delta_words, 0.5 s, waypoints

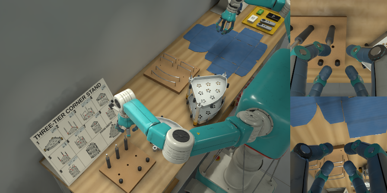R 447 1071 1369, -24 95 -20, -6 -22 -97, 26, tips 0 -20 123, 20 0 123, 0 19 123, -20 0 123. L -78 1097 705, 1 100 -1, -12 1 99, 33, tips 0 23 123, 24 0 123, 0 -23 123, -23 0 123. Camera 1268, 0 77 63, 100 0 0

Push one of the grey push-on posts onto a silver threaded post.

R right 0 tipaway 0t500500500i500500500m500500500r500500500 L left 14 down 2 near 9 tipaway 0 open 1t500501500i500500500m500500500r500500500
